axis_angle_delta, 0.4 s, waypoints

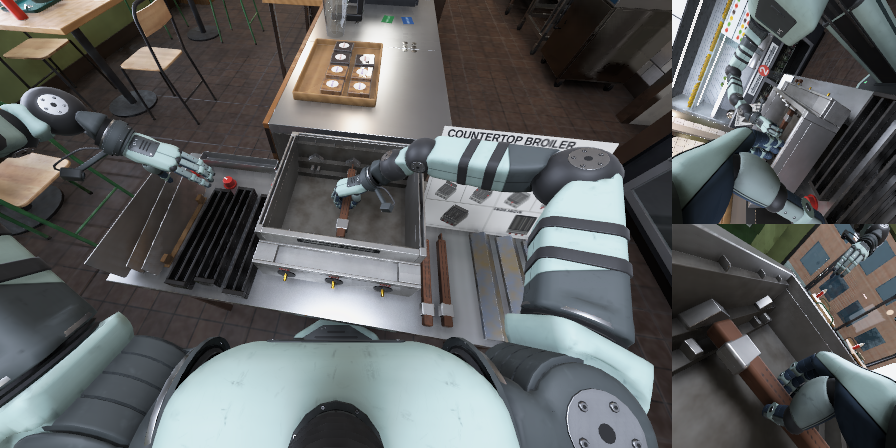R 497 -24 840, 2 7 -100, 14 99 7, 18, tips 12 21 104, 18 51 105, 3 51 105, -10 52 102. L 456 336 996, 16 -11 -98, 15 98 -9, 81, tips 13 10 103, 18 -89 104, 3 -89 105, -11 -90 102. Base. Head 0 60. Camera 123 2 1388, 49 0 -87, 0 -100 0

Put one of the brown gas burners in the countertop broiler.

right position: 0.0 0.0 -2.3; rotation: 0.08 -0.99 -0.06 0.2; gripper: 0.2; thumb: 0.4 3.9 -1.9; index: -0.1 -2.1 -1.0; middle: 0.1 -1.1 -0.5; ring: 0.0 -0.6 -0.2
left position: -0.1 0.0 0.0; rotation: 0.81 -0.56 -0.16 0.1
base: 0.0 0.0 0.0
